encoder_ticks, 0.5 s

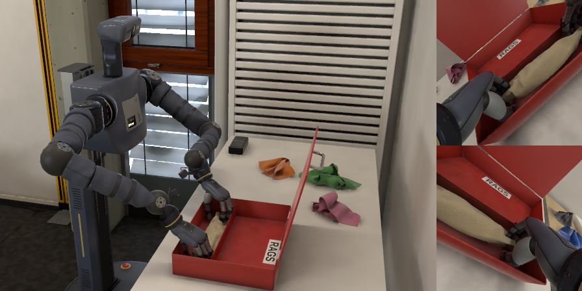R joints 91 74 -121 103 -127 27 -130, 523 -379 828, 2 7 -100, 100 8 3, 33, tips 15 24 125, 21 69 125, 4 74 126, -13 70 121, -28 72 109. L joints 56 4 -82 92 21 -78 79, 500 -135 827, 1 -14 -99, -99 16 -3, 32, tips 15 -25 124, 21 -69 125, 4 -75 125, -12 -75 122, -27 -71 109. Torso joints 680. Base. Camera 1031 -1624 1747, -31 87 -38, 94 33 0
3082,2892,672,3224,604,2355,569,33,15,24,125,21,69,125,4,74,126,-13,70,121,-28,72,109,2689,2098,1112,3090,2285,1165,2946,32,15,-25,124,21,-69,125,4,-75,125,-12,-75,122,-27,-71,109,680,0,0,2048

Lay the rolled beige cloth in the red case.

3106,2903,673,3232,643,2373,531,31,15,23,125,21,70,125,4,70,126,-13,70,121,-28,72,110,2698,2102,1123,3102,2298,1151,2940,5,16,-39,121,21,-59,124,4,-69,125,-12,-65,122,-27,-65,109,680,0,0,2048
